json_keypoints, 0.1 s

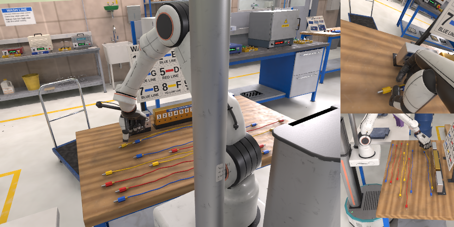R 658 101 29, -1 15 -99, 85 -52 -9, 2, tips 25 50 155, 25 84 156, 9 62 106, -14 57 94, -31 55 85. Base. Camera -323 354 590, 82 -41 -41, -47 -88 -6
{"arm": {"points": [659.1, 82.2, 147.5, 648.6, 106.4, 30.0, 667.0, 95.1, 28.0], "thumb": [24.7, 49.5, 154.8], "index": [25.5, 83.7, 156.5], "middle": [8.9, 61.6, 105.7], "ring": [-14.0, 57.2, 93.8], "little": [-30.6, 55.3, 85.1]}, "base": [0.0, 0.0, 0.000]}

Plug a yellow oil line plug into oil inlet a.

{"arm": {"points": [662.0, 83.1, 149.6, 645.1, 103.6, 32.1, 665.1, 95.3, 29.8], "thumb": [24.6, 49.3, 154.5], "index": [25.5, 84.3, 156.8], "middle": [8.8, 61.6, 105.9], "ring": [-14.8, 56.7, 93.7], "little": [-30.1, 55.3, 85.4]}}
